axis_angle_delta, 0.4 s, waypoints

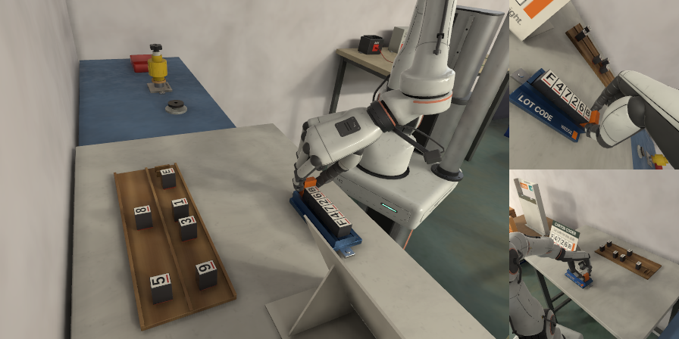R 441 5 898, -7 -37 -93, 92 -39 9, 10, tips 19 45 175, 22 89 177, 9 64 89, -15 61 79, -31 60 72. Base. Camera 966 332 1316, -61 -58 -54, -72 69 7

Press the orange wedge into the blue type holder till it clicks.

position: 0.0 0.1 0.3; rotation: -0.05 0.82 0.57 0.5; gripper: 0.0; thumb: 0.7 3.9 -1.6; index: 0.7 -3.9 -1.7; middle: 0.0 0.0 0.0; ring: 0.0 0.0 -0.1; little: 0.1 0.0 0.0
base: 0.0 0.0 0.0
